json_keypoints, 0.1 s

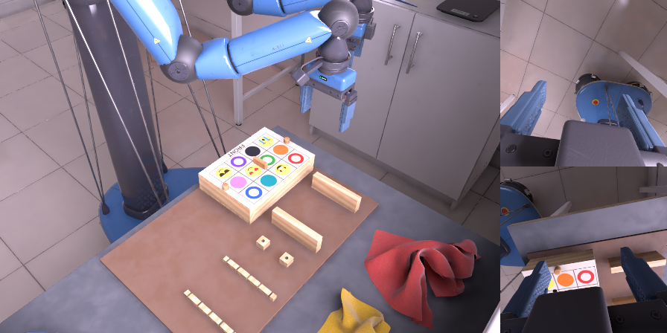R 510 -39 900, 0 0 -100, 96 -29 0, 94. L 481 300 855, 0 0 -100, 0 -100 0, 94. Base. Camera 702 -821 1490, -31 65 -69, 90 43 0
{"right": {"points": [510.4, -39.2, 1020.0, 455.8, -22.8, 900.0, 565.0, -55.4, 900.0]}, "left": {"points": [480.8, 300.4, 975.1, 480.7, 243.4, 855.1, 480.7, 357.4, 855.1]}, "base": [0.0, 0.0, 0.000]}

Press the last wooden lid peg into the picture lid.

{"done": true}
